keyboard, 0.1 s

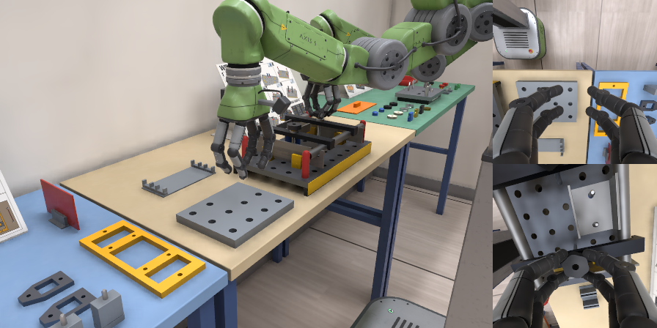R 227 317 1197, 0 100 0, -64 0 77, 21, tips 19 -17 146, 18 20 146, -18 19 146, -18 -16 146. L -6 275 670, 0 100 0, -64 0 -77, 36, tips 18 26 146, 18 -26 146, -18 -26 146, -18 26 146. Base. Camera 1322, 0 38 93, 100 1 0

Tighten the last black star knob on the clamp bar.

R> z8 thumb -1 -4 0 index 0 4 0 middle 0 4 0 ring 0 -5 0
